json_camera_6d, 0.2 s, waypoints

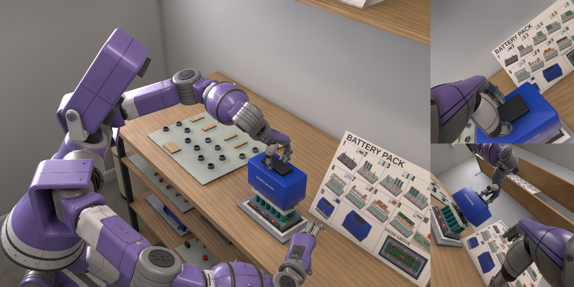R 255 282 1248, 54 24 80, 13 -97 20, 96, tips 15 -12 123, 21 106 124, 4 106 125, -13 107 122. L 191 59 1442, 4 82 57, -81 36 -46, 38, tips 15 -20 124, 23 -73 125, 6 -73 125, -10 -42 56. Base. Camera 1105, -3 -82 -57
{"right": {"position": [0.255, 0.282, 1.248], "rotation": [-0.829, 0.004, 0.559, 0.130, -0.971, 0.200], "gripper": 0.096, "thumb": [0.015, -0.012, 0.123], "index": [0.021, 0.106, 0.124], "middle": [0.004, 0.106, 0.125], "ring": [-0.013, 0.107, 0.122]}, "left": {"position": [0.191, 0.059, 1.442], "rotation": [0.584, 0.441, -0.682, -0.811, 0.355, -0.465], "gripper": 0.038, "thumb": [0.015, -0.020, 0.124], "index": [0.023, -0.073, 0.125], "middle": [0.006, -0.073, 0.125], "ring": [-0.010, -0.042, 0.056]}, "base": [0.000, 0.000, 0.000]}

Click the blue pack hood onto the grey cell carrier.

{"right": {"position": [0.255, 0.281, 1.248], "rotation": [-0.829, 0.004, 0.560, 0.130, -0.971, 0.200], "gripper": 0.096, "thumb": [0.015, -0.012, 0.123], "index": [0.021, 0.106, 0.124], "middle": [0.004, 0.106, 0.125], "ring": [-0.013, 0.107, 0.122]}, "left": {"position": [0.192, 0.091, 1.465], "rotation": [0.589, 0.449, -0.672, -0.808, 0.360, -0.467], "gripper": 0.023, "thumb": [0.019, -0.059, 0.110], "index": [0.021, -0.052, 0.119], "middle": [0.005, -0.053, 0.117], "ring": [-0.010, -0.042, 0.057]}, "base": [0.000, 0.000, 0.000]}
